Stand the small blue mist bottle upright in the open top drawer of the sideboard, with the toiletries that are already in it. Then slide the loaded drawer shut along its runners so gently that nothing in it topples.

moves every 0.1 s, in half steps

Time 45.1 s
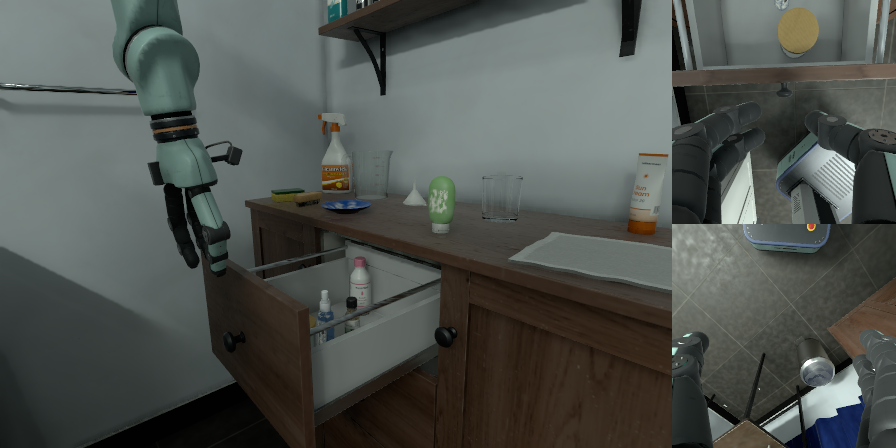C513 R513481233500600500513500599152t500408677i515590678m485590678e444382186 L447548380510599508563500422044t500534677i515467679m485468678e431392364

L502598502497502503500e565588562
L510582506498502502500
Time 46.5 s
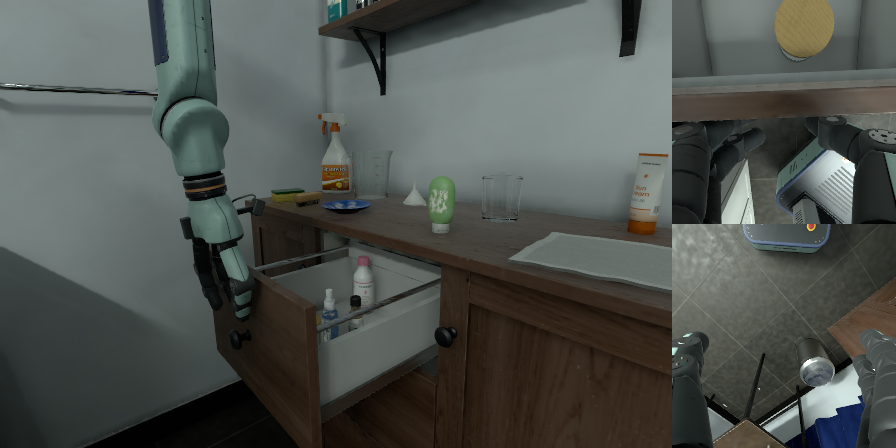C513 R513481233500600500513500599152t500408677i515590678m485590678e444382186 L455567387510599508562500422043t500534677i515468678m485468678e444409374

L565500551508504490500i500499500
L567500553510504490500
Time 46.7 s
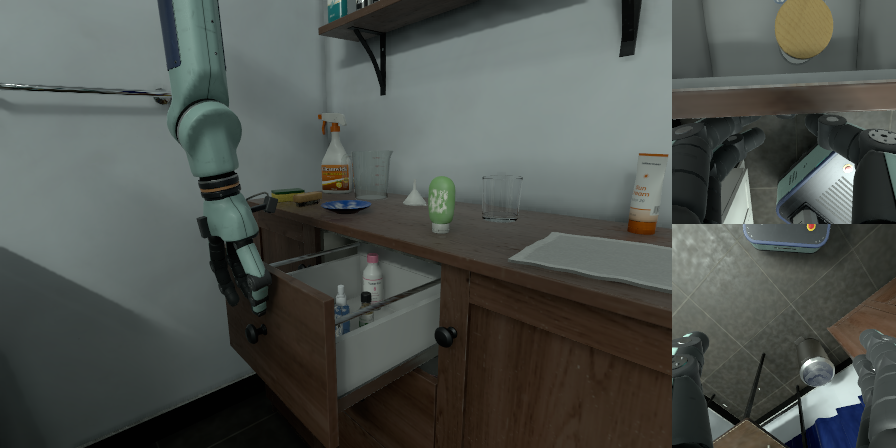C513 R513481233500600500513500599152t500408677i515590678m485590678e444382186 L460567391513599510562500422043t500534677i515469678m485468678e444410375

L569500552510502488500
L572500556510502488500
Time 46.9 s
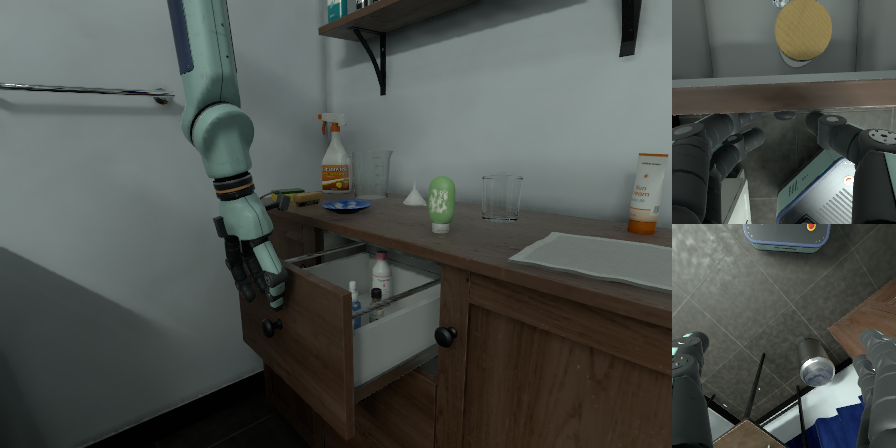C513 R513481232500600500513500599152t500408677i515590678m485590678e444382186 L467567396516598513563500422044t500534677i515468678m485468678e445411375

L572500556510504488500i500499500
L572500556510504488500
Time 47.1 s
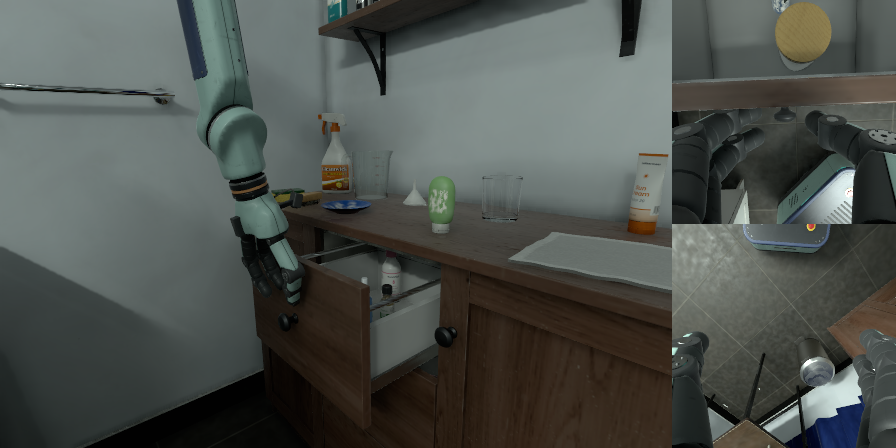C513 R513481233500600500513500599152t500408677i515590678m485590678e444382186 L473568401519597515562500422044t500534677i515468678m485468678e445413376

L572498556510504488500
L572498556510504488500
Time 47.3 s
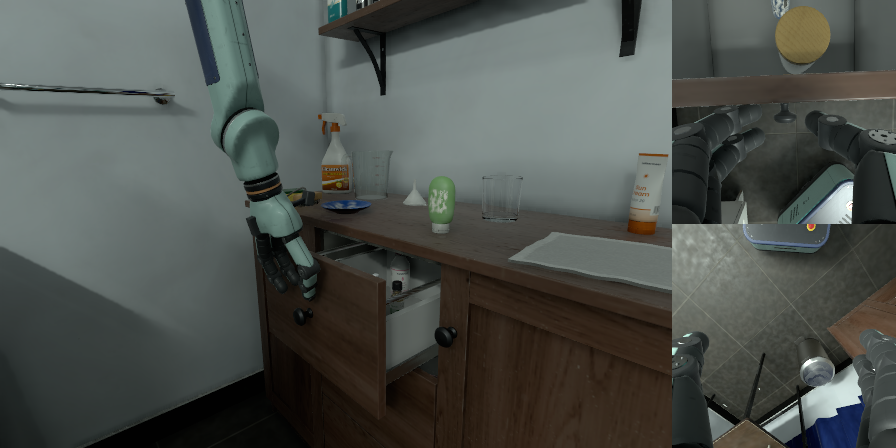C513 R513481233500600500513500599152t500408677i515590678m485590678e444382186 L479568406522596517562499422044t500534677i515468678m485468678e446415377

L571498554512504487500
L569498554512502489500
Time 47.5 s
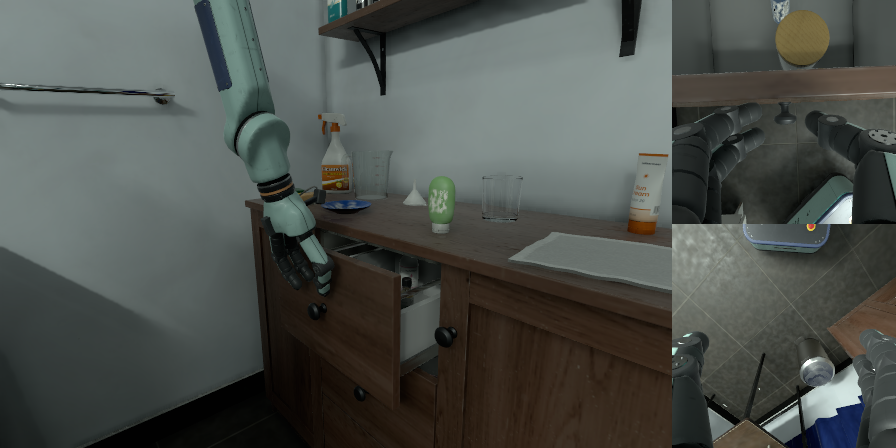C513 R513481233500600500513500599152t500408677i515590678m485590678e444382186 L485568410526595520562499422043t500534677i515468678m485468678e447417378

L571498554512502489500i500498500
L571498554510504488500
